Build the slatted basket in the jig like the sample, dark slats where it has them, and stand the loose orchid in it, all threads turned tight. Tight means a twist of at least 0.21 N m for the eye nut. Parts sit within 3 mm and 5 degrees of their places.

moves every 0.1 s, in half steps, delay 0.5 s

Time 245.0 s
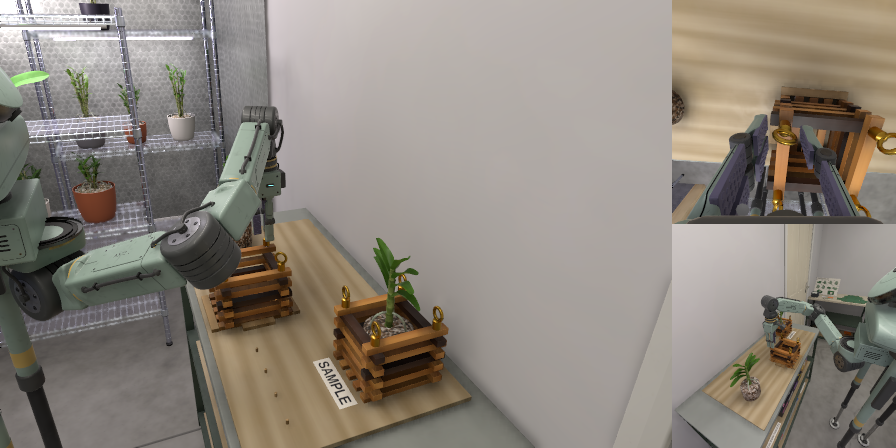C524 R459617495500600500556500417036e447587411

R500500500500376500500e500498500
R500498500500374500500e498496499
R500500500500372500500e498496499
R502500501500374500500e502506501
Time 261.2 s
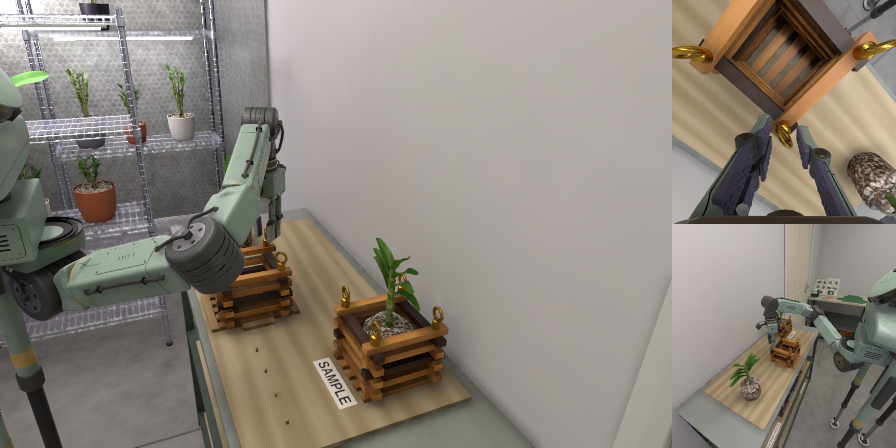C524 R459618495500600500409500541024e448590412

R498500499500618500500e481470493
R498500499500620500500
R498500499500620500500e498498499
R498500499500622500500e499498497
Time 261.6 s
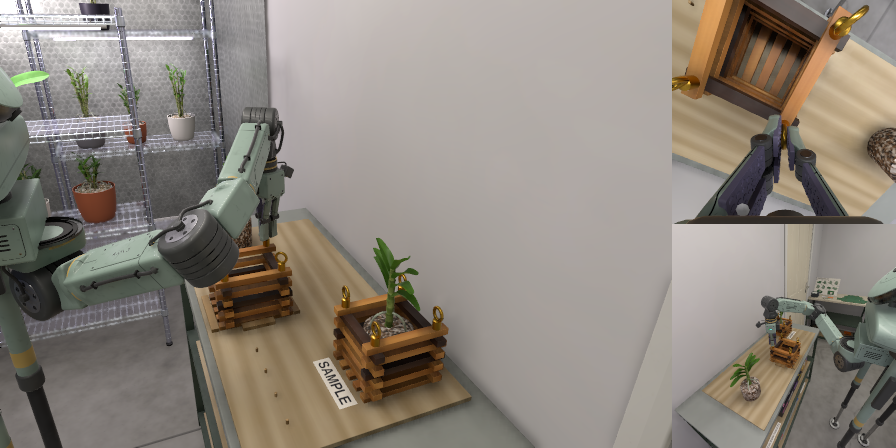C524 R459618495500600500429500570005e446586411

R498500499500618500500e500500500
R498500499500620500500e502502501
R498500499500618500500e500500500
R498500499500620500500e500500500
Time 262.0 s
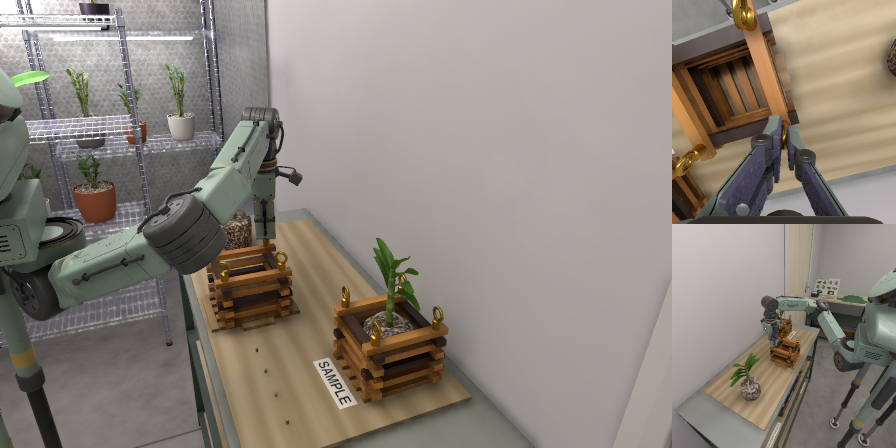C524 R459618495500600500501500600005e442579409

R498500499500618500500e504506501
R497500501500618500500e500498500
R497500501500618500500e502502501
R497500501500620500500e504506501
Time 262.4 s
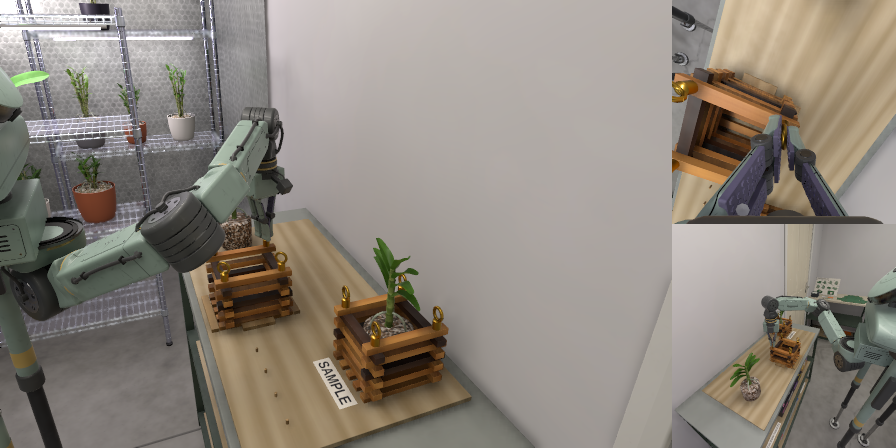C524 R459618495500600500575500566005e442579409

R499500502500620500500e499500502
R500500500500618500500e500500500
R500500500500608500500e498496499
R499500502500590500500e506508502
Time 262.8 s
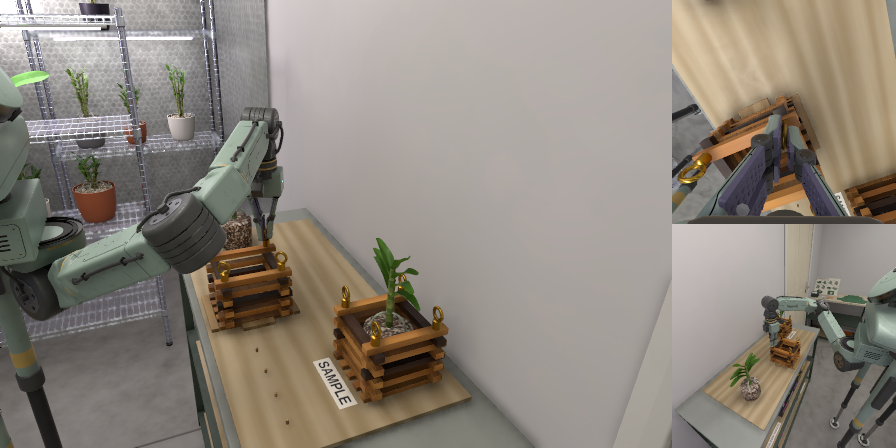C524 R459618495500600500599500487005e442579409

R499500502500554500500
R499500502500522500500e507512503
R500500500500504500500
hold
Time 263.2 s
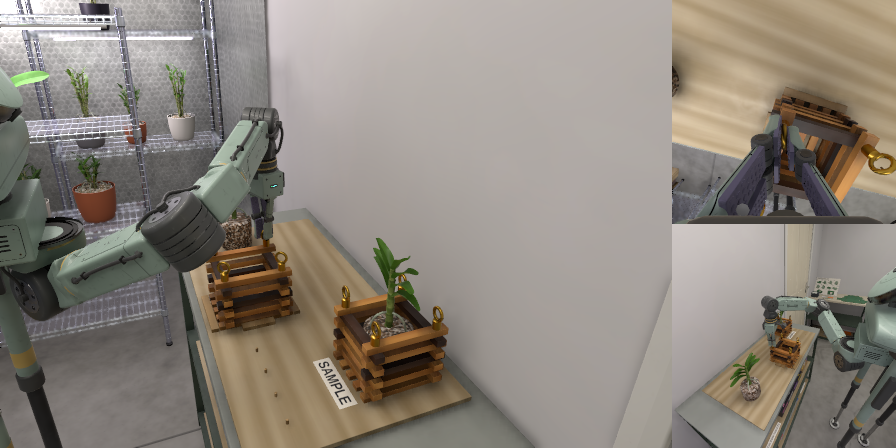C524 R459618495500600500556500417005e442579409

R499500502500500500530
R499500502500498500500
R500500500500494500500
R500500500500484500500
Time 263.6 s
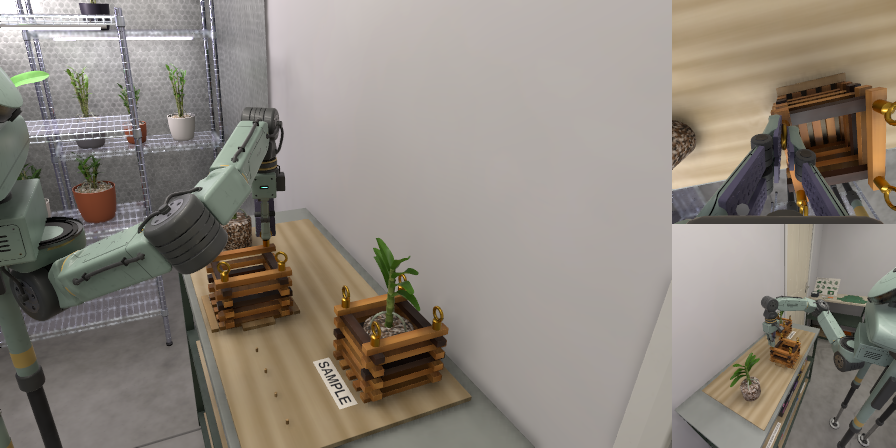C524 R459618495500600500517500402005e443580409

R500500500500470500500
R498500499500446500500
R498500499500424500500e516530504
R500500500500406500500
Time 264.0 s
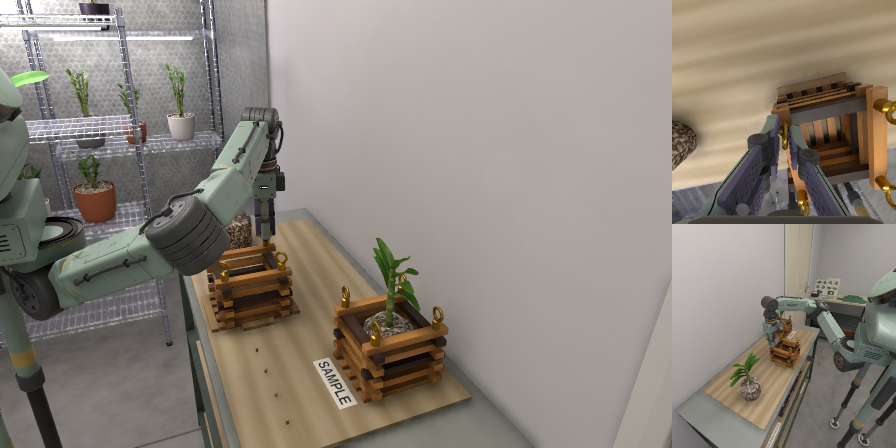C524 R459618495500600500517500402014e443580410

R500500500500398500500e507512505
R500500500500392500500e504508501
R499498497500392500500e498496499
R500500500500390500500e500500500
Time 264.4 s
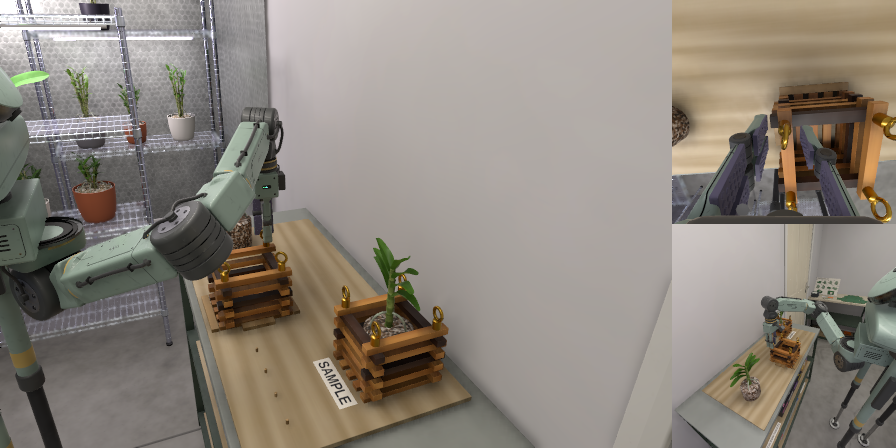C524 R459618495500600500537500407036e445583410

R500500500500390500500e496492499
R500500500500390500500e502504501
R501500498500390500500e500500500
R501500498500388500500e502504501
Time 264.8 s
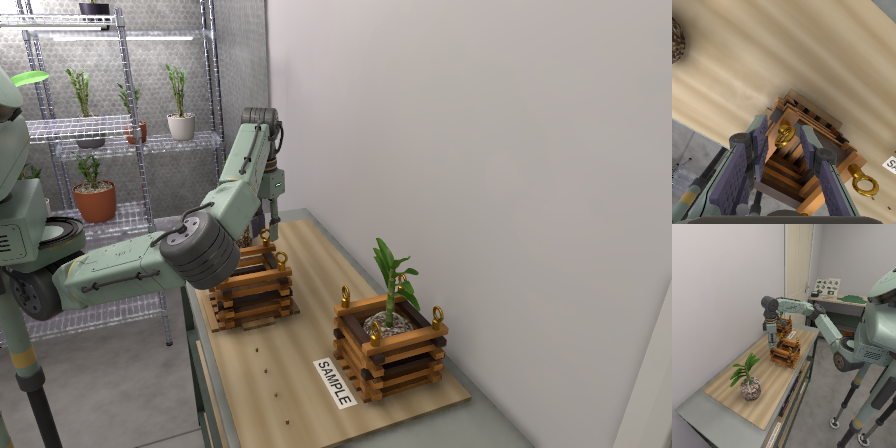C524 R459618495500600500589500454036e447587411

R500500500501394498500e498496499
R500500500501406498500e500500500
R500500500500426500500e494488498
R500500500500456500500
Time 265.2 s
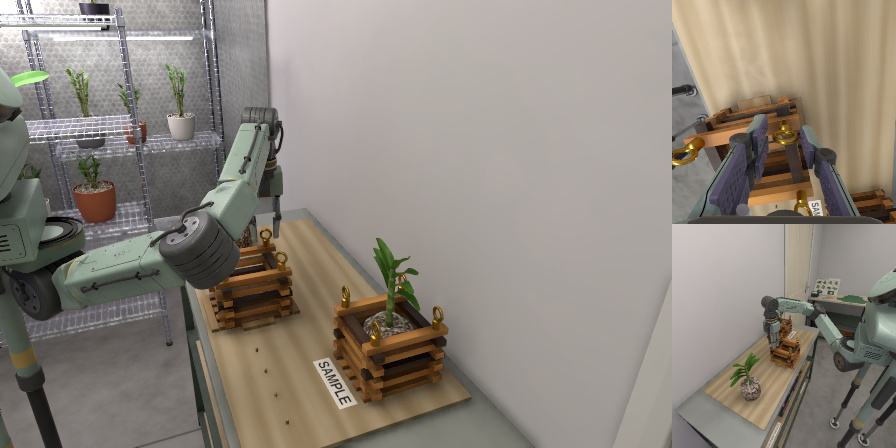C524 R459618495500600500596500528036e447587411

Re494488498
hold
hold
R500500500500504500464
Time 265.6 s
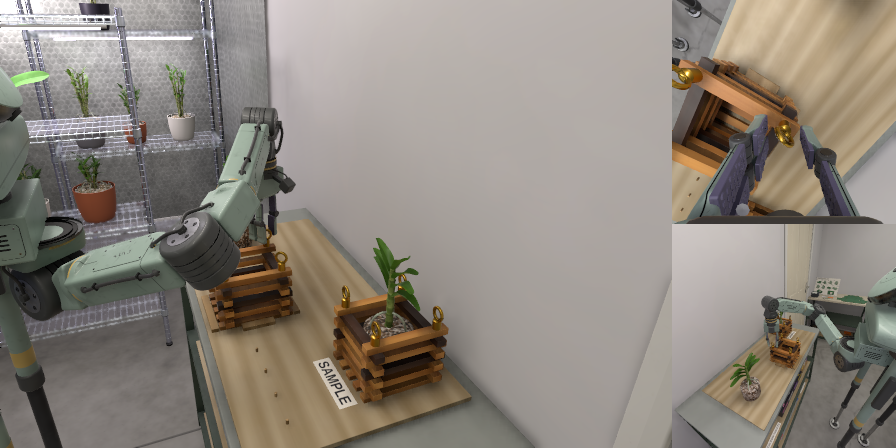C524 R459618495500600500552500586036e447587411

R500500500500508500500
R500500500500520500500
R500500500500532500500
R500500500500552500500e487476495
